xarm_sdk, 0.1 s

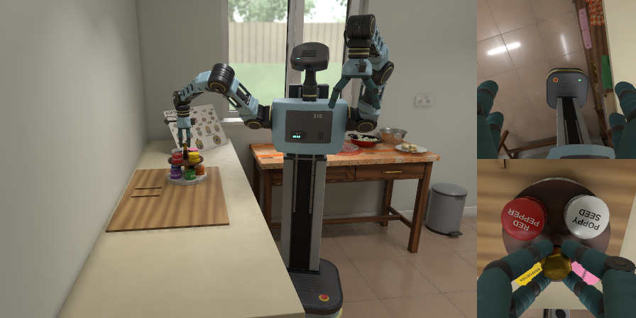R 66 -577 188, 0 1 -100, -95 -32 0, 7, tips 19 -11 132, 19 13 131, -19 14 131, -19 -13 132. L 498 115 454, 0 0 -100, 0 -100 0, 112, tips 19 66 131, 19 -66 131, -19 -66 131, -19 66 131. Base. Camera 1590 -65 605, -94 -16 -30, -16 99 0
right.set_servo_cartesian([65.5, -576.9, 188.4, -179.9, 0.3, -71.3])
right.set_gripper_position(56)
right.move_thumb(18.8, -10.9, 131.7)
right.move_index(18.6, 12.7, 131.2)
right.move_middle(-18.6, 13.8, 131.5)
right.move_ring(-18.6, -13.1, 131.5)
left.set_servo_cartesian([498.2, 114.6, 453.9, -179.9, 0.1, 0.0])
left.set_gripper_position(850)
left.move_thumb(18.6, 66.1, 131.0)
left.move_index(18.6, -66.1, 131.0)
left.move_middle(-18.6, -66.1, 131.0)
left.move_ring(-18.6, 66.1, 131.0)
base.move(0.0, 0.0, 0.0)

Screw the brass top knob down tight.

right.set_servo_cartesian([65.5, -577.2, 188.3, -180.0, 0.4, -94.3])
right.set_gripper_position(0)
right.move_thumb(18.8, -5.5, 130.3)
right.move_index(18.6, 7.2, 129.7)
right.move_middle(-18.6, 10.1, 129.8)
right.move_ring(-18.6, -9.6, 129.5)
left.set_servo_cartesian([498.3, 114.1, 453.8, -179.9, 0.1, 0.0])
base.move(-0.2, 0.0, 0.0)
